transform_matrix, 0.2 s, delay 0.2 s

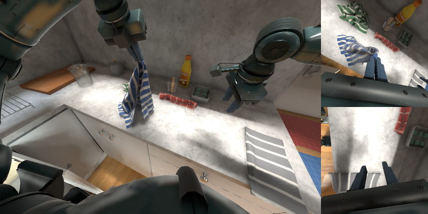R 443 -158 1114, 26 -4 -96, 95 17 25, 40. L 474 173 1241, 51 -9 -86, 10 -98 16, 4. Base. Head 12 42. Camera 111 17 1358, 73 15 -67, 21 -98 0
right matrix: -0.152 0.952 0.264 0.443 0.985 0.168 -0.040 -0.158 -0.082 0.254 -0.964 1.114; gripper: 0.040
left matrix: 0.856 0.098 0.508 0.474 0.165 -0.982 -0.089 0.173 0.491 0.160 -0.857 1.241; gripper: 0.004
base: 0.000 0.000 0.000
head: 0.209 0.733

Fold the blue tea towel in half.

right matrix: -0.152 0.952 0.264 0.443 0.985 0.168 -0.039 -0.158 -0.082 0.254 -0.964 1.114
left matrix: 0.806 -0.076 0.588 0.472 -0.009 -0.993 -0.117 0.141 0.592 0.089 -0.801 1.280
head: 0.211 0.733
